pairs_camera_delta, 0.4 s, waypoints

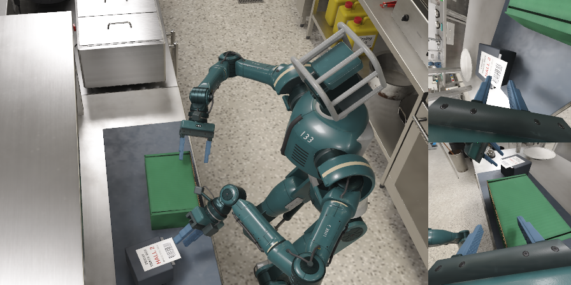R -68 52 1839, -11 99 -7, -97 -12 -19, 74. L -93 290 1630, -71 66 26, 57 31 76, 35. Base. Camera 1525, 5 -67 -74

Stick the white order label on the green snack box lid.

R: position x=+0 y=+0 z=+0 | L: position x=-27 y=+20 z=+6 grip=-4
